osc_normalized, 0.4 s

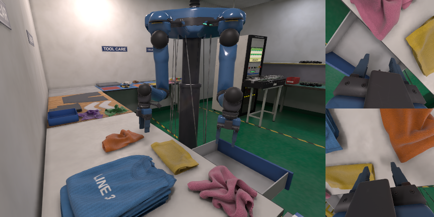R 354 -277 887, 11 -2 -99, -80 -60 -7, 63. L 495 141 896, 9 -8 -99, -28 -96 5, 60. Base. Camera 1220 -73 1278, -95 -11 -29, -11 99 -1

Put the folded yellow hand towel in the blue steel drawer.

[0.005, 0.210, -0.040, 0.043, 0.001, -0.017, -0.33, 0.141, -0.367, -0.034, 0.007, 0.067, -0.350, -0.27, 0.000, 0.000, 0.000]
